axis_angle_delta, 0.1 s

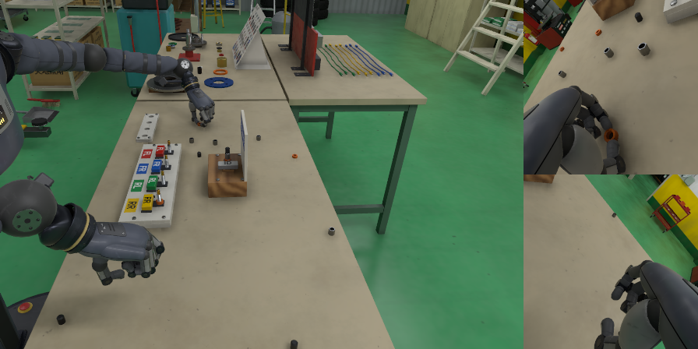R 399 -420 124, 6 1 -100, 96 26 6, 15, tips 17 26 106, 17 68 108, 7 44 74, -10 40 66, -21 39 59. L 601 427 -4, 3 -5 -100, -49 87 -6, 6, tips 18 -30 106, 18 -60 108, 6 -43 74, -10 -40 65, -21 -39 59. Base. Camera 475 -925 621, 22 82 -52, 97 -24 3

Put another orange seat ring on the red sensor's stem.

right position: 0.0 0.0 0.0; gripper: 1.4; thumb: 0.0 -0.1 0.1; index: 0.0 0.0 0.0; middle: 0.0 0.0 0.0; ring: 0.0 0.0 0.0; little: 0.0 0.0 0.0
left position: 0.0 0.0 0.3; gripper: 0.0; thumb: 0.1 -0.4 -0.2; index: 0.1 0.4 -0.2; middle: 0.0 0.0 -0.2; ring: 0.0 0.0 -0.3; little: 0.1 0.0 -0.2
base: 0.0 0.0 0.0
